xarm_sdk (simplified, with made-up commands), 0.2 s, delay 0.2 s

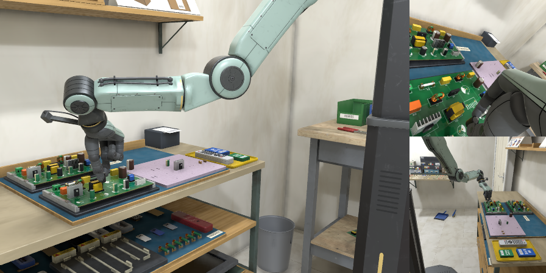R 572 264 98, 2 -5 -100, 29 -95 6, 3, tips 19 40 148, 21 70 150, 8 55 76, -13 51 68. Base. Camera -158 1022 418, 47 -86 -21, -87 -49 1
arm.set_servo_cartesian([571.7, 263.9, 98.1, 176.8, -0.2, 17.2])
arm.set_gripper_position(25)
arm.move_thumb(19.5, 39.5, 148.2)
arm.move_index(21.5, 69.5, 150.0)
arm.move_middle(8.4, 54.5, 75.9)
arm.move_ring(-13.3, 51.3, 67.6)
base.move(0.0, 0.0, 0.0)

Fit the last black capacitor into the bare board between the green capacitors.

arm.set_servo_cartesian([570.2, 263.2, 72.4, 177.1, 0.0, 16.3])
arm.set_gripper_position(0)
arm.move_thumb(20.7, 49.3, 145.9)
arm.move_index(22.9, 60.2, 147.0)
arm.move_middle(8.4, 54.1, 76.0)
arm.move_ring(-13.3, 50.4, 68.1)
